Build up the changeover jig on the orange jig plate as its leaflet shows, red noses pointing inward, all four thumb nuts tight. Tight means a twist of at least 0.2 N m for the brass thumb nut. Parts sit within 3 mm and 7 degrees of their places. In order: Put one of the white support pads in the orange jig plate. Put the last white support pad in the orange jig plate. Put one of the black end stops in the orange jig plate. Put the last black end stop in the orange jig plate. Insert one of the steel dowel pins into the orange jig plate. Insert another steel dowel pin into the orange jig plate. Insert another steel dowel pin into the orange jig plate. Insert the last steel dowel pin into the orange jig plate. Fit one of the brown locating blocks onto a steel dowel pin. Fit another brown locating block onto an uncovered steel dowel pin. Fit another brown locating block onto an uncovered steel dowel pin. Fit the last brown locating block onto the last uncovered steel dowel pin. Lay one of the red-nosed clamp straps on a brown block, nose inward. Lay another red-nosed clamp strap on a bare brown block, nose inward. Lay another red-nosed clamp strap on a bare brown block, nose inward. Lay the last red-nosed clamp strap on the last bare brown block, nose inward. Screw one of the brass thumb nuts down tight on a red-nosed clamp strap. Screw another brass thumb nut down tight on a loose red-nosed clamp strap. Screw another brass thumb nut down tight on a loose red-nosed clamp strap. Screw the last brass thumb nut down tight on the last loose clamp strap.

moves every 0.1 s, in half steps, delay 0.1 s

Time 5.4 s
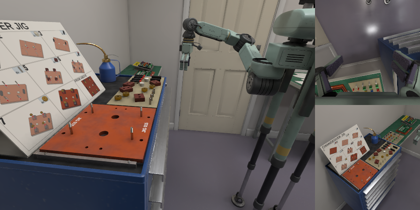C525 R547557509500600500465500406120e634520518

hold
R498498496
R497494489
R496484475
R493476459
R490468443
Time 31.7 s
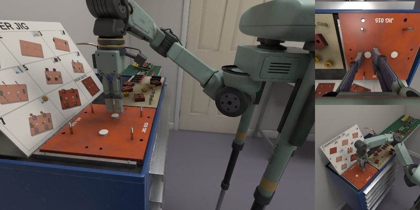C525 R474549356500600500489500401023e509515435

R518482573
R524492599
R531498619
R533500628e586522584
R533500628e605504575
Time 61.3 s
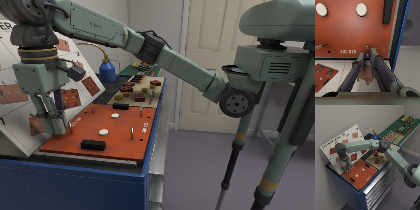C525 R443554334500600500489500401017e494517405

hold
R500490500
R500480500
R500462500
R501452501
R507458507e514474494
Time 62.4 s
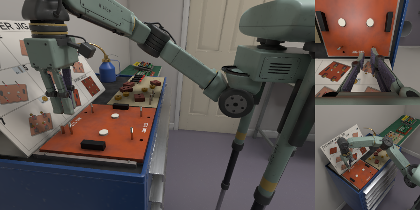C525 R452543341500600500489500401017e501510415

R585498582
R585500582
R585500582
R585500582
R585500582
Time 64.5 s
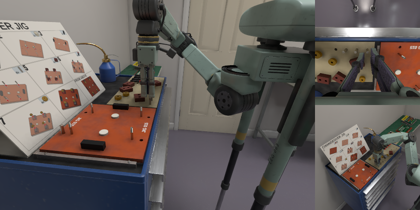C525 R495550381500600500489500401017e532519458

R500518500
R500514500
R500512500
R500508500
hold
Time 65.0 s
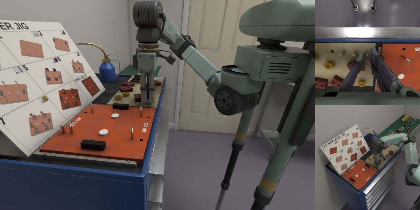C525 R495554381500600500489500401017e531521459

hold
R500500500500500500483
hold
hold
hold
hold
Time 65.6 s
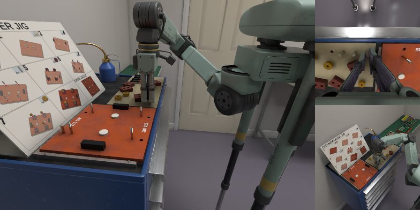C525 R495554381500600500489500401008e531521459

hold
hold
hold
hold
hold
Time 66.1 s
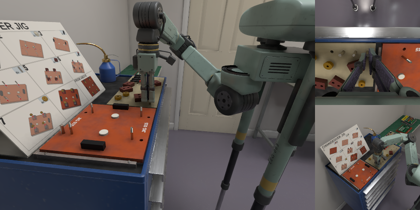C525 R495554381500600500489500401006e531521459

R500492500
R500482500e505486497
R500466500
R500454500
R500448500
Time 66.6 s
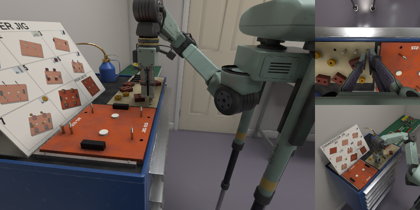C525 R495548381500600500489500401006e532518458

R499448499
R490458496
R475474489
R452488479
R429498469e461484460
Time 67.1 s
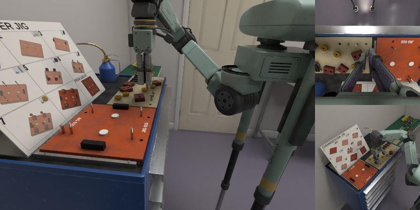C525 R491538380500600500489500401006e530514454

R403500459
R385500451
R378502448
R378502448
R398502455
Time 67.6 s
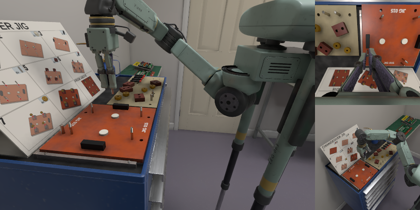C525 R463538368502600500489500401006e514511438

R419500465
R443500476
R468504485
R487522494
R496538499
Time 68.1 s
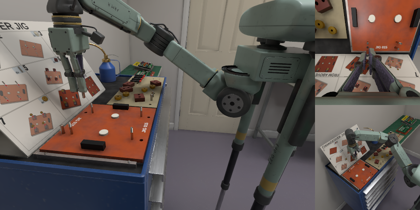C525 R447540361500600500489500401006e503513423

R499540501
R500532500
R500524500
R500516500
R500508500
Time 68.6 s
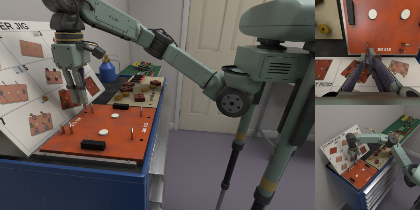C525 R447548361500600500489500401006e502516426

R500504500
hold
hold
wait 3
R500506500
R500510500e503498503
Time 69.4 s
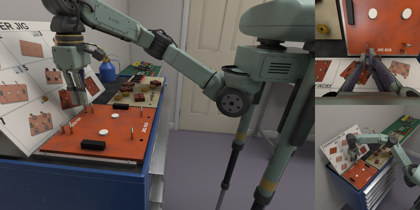C525 R447549361500600500489500401006e502517426

R499510501
R500508500
R500510500
R500510500
R500508500
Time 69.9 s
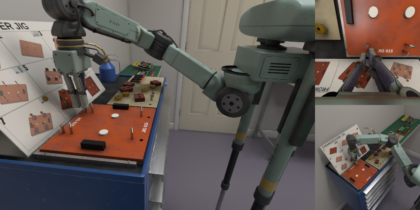C525 R447551361500600500489500401006e502517427

R500508500
R500508500
R500506500
hold
hold
R500502500500500500510
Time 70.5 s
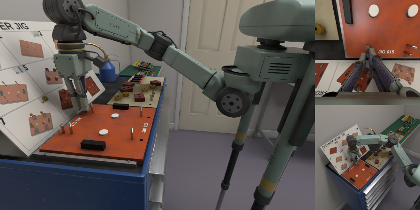C525 R447553361500600500489500401006e502518427

hold
hold
hold
hold
hold
R500490500
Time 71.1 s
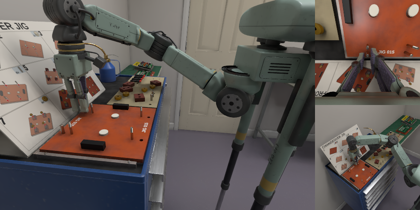C525 R447553361500600500489500401017e502518428

R500480500
R500464500
R501454501
R510458506
R519472514
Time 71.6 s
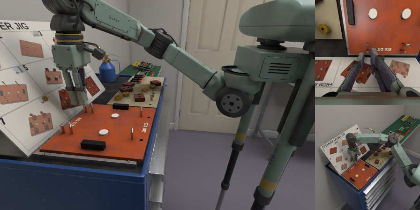C525 R447547361500600500489500401017e503515426

R537488530
R556496545
R580498561
R596500572
R601500576
